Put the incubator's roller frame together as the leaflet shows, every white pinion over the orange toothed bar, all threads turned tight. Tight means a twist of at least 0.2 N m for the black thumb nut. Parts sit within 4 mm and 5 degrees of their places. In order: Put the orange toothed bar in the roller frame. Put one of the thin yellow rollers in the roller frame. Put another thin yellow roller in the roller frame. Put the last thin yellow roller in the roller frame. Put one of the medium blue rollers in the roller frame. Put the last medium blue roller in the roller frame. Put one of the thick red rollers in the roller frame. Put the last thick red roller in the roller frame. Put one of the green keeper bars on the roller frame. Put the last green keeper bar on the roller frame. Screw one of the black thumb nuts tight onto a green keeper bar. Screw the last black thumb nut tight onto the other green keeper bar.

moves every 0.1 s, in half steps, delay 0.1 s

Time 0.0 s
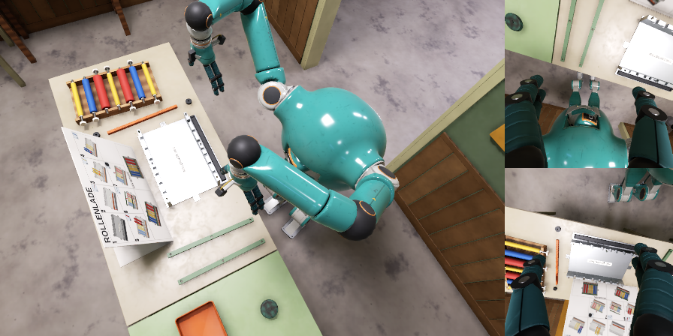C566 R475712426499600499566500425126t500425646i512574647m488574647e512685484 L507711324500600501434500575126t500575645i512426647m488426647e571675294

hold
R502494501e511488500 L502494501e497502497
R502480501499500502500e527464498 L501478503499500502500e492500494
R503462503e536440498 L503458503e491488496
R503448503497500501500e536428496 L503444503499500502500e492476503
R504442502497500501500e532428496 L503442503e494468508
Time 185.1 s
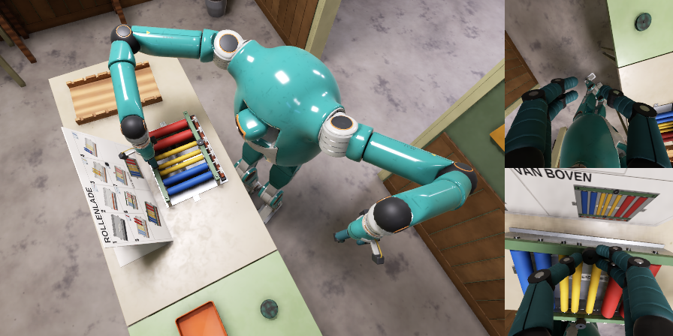C566 R426768372500600500442500582018t500482646i512519647m488517647e414696445 L582711291500600500401500490032t500525645i512476647m488476647e643681322

R498502499500540500500t500525487i500478491m500480491
R498500499500556500500t500520490i500483493m500484493
R500500500500564500500t500521490i500483493m500484493
R500500500500564500500t500524488i500481492m500482492e500492500
R498498499500564500500t500526486i500479491m500479491
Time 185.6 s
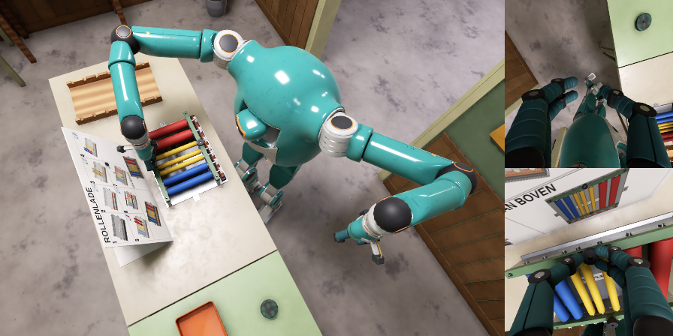C566 R426769372500600500483500599015t500484645i512516646m488516646e414696445 L582711291500600500401500490032t500525645i512476647m488476647e643681322

R498498499500562500500t500527485i500478490m500479490
R499498502500548500500
R499498502500532500500
R499498502500524500500
R499498502500522500500
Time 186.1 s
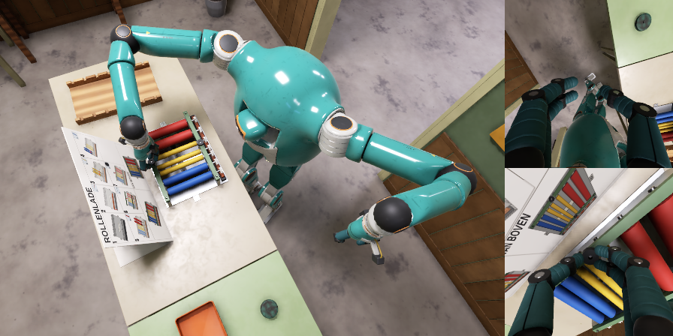C566 R425769372500600500526500597014t500484645i512516646m488515646e414695445 L582711291500600500401500490032t500525645i512476647m488476647e643681322

R500500500500496500500
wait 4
Rt500520491i500484494m500486495
Rt500506498i500495499m500496499
Rt500499500i500501500m500501500
Rt500498500i500502500m500502500
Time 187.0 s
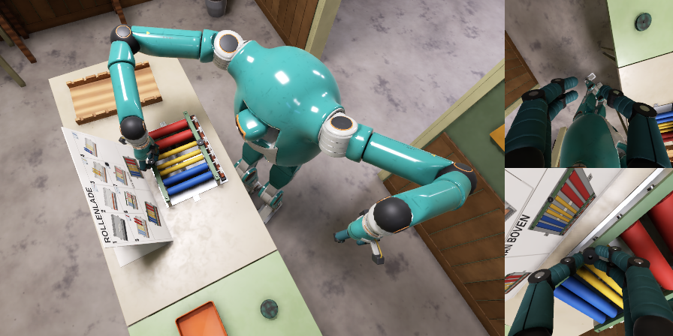C566 R425769372500600500526500597015t500484645i512517647m488515646e414695445 L582711291500600500401500490032t500525645i512476647m488476647e643681322

Rt500497500i500503500m500503500
Rt500496500i500504500m500504500
Rt500494500i500505500m500506500
Rt500496500m500506500
Ri500502500m500504500
Rt500499500
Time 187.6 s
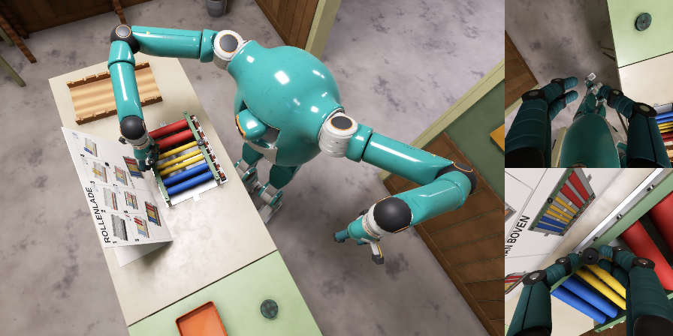C566 R425769372500600500526500597029t500476645i512523647m488522646e414695445 L582711291500600500401500490032t500525645i512476647m488476647e643681322

hold
hold
R500474500t500495500i500505500m500505500
R503446503t500486500i500513500m500513500
R511420511t500486500i500513500m500513500
R519408521
